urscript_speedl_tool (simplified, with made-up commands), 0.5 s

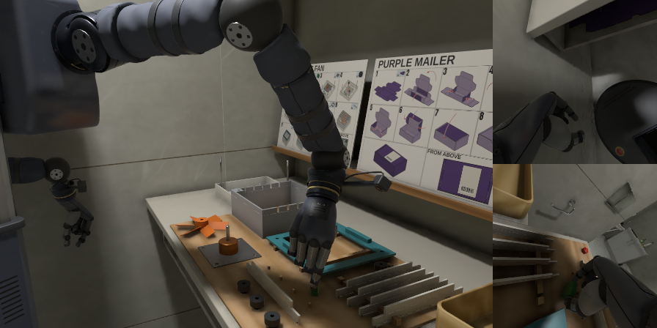R 115 350 628, -13 99 4, -30 0 -96, 16, tips 15 25 125, 15 70 126, 6 43 74, -10 40 66, -21 39 59. L -519 452 1039, -25 91 -31, -48 -40 -78, 10, tips 15 -29 125, 15 -64 125, 6 -44 74, -10 -40 66, -22 -39 60. Base. Camera 1189, -1 22 98, 100 3 0

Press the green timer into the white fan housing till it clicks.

right: speedl(in_tool([0.000, 0.000, -0.001, 0.00, 0.00, 0.00]), a=5)
right: rq_move(255)
right: set_thumb([0.002, 0.035, -0.009])
right: set_index([0.004, -0.033, -0.009])
right: set_middle([0.001, 0.000, -0.011])
right: set_ring([0.000, 0.000, -0.010])
right: set_little([0.002, 0.001, -0.008])
left: speedl(in_tool([0.000, 0.000, 0.000, 0.00, 0.00, 0.00]), a=5)
left: rq_move(228)
left: set_thumb([0.000, 0.000, 0.000])
left: set_index([0.000, 0.000, 0.000])
left: set_middle([0.000, 0.000, 0.000])
left: set_ring([0.000, 0.000, 0.000])
left: set_little([0.000, 0.000, 0.000])
set_base([0.000, 0.000, 0.000])
